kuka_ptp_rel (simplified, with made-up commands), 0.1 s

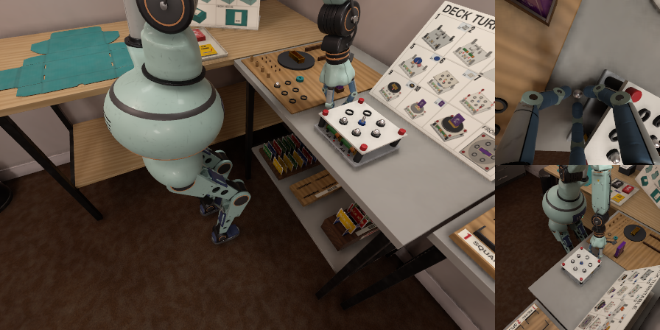R joints 24 29 126 -34 4 104, 375 -210 823, 18 -19 -97, -8 -98 18, 23, tips 0 -20 146, 17 10 146, -17 10 146. Torso joints 263. Base. Camera -160 -632 1278, 30 56 -77, 89 -45 2

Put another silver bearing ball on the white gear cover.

PTP_REL {A1 0.03, A2 0.51, A3 -0.31, A4 -1.07, A5 -0.05, A6 1.29}
GRIP(23.5)
